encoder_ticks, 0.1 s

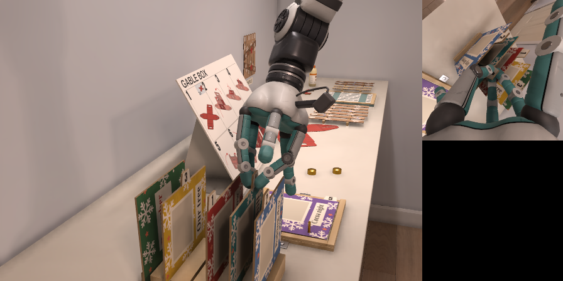R joints -5 52 100 71 35 -51, 633 181 978, 18 55 -81, 98 -16 11, 1, tips 0 -8 147, 113 -37 129, 6 6 149, -6 6 150, -111 -36 131. Torso joints 866. Camera 519 776 1244, 28 -90 -32, -96 -29 -2
1997,2635,3188,2856,2441,1470,1,0,-8,147,113,-37,129,6,6,149,-6,6,150,-111,-36,131,866

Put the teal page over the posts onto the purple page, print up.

1996,2636,3187,2856,2441,1470,23,0,21,123,106,-34,135,-11,-15,125,13,-17,124,-106,-34,135,866
